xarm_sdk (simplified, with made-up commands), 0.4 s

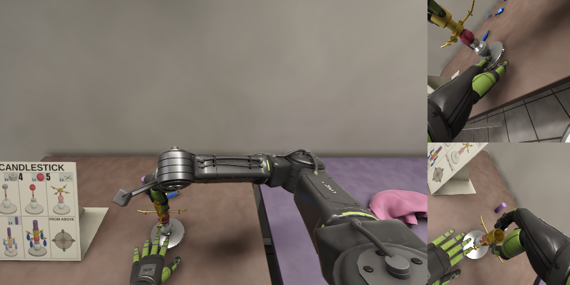R 476 -146 162, 0 0 -100, 100 2 0, 37, tips 14 21 124, 24 73 125, 6 74 125, -9 41 58, -22 40 52. L 375 -67 -11, 10 4 -99, -87 48 -7, 49, tips 69 -88 87, 35 -147 92, 6 -157 97, -23 -148 93, -49 -123 83. Base. Camera 93 -52 624, 66 -48 -58, -59 -81 0
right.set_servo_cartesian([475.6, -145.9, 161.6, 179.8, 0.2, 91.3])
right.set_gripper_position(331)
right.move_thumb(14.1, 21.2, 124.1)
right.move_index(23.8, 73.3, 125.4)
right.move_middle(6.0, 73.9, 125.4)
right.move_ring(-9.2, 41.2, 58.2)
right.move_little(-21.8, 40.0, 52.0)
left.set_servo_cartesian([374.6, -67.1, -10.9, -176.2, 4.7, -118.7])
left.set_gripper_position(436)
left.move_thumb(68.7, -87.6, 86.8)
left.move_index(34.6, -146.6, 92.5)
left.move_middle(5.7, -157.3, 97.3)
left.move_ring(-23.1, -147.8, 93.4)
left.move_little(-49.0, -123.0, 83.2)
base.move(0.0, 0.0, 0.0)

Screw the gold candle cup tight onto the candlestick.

right.set_servo_cartesian([477.1, -148.9, 160.9, 180.1, 0.3, 134.9])
right.set_gripper_position(404)
right.move_thumb(14.6, 16.1, 124.1)
right.move_index(23.8, 77.4, 125.5)
right.move_middle(6.0, 76.9, 125.4)
right.move_ring(-10.2, 40.2, 64.2)
right.move_little(-21.2, 39.1, 57.6)
left.set_servo_cartesian([370.5, -64.6, -18.2, -179.5, 4.8, -118.9])
left.set_gripper_position(305)
left.move_thumb(68.7, -87.7, 87.1)
left.move_index(33.6, -144.5, 94.5)
left.move_middle(8.5, -143.3, 112.9)
left.move_ring(-23.2, -147.9, 93.2)
left.move_little(-49.2, -123.4, 81.6)
base.move(0.1, 0.1, 0.0)
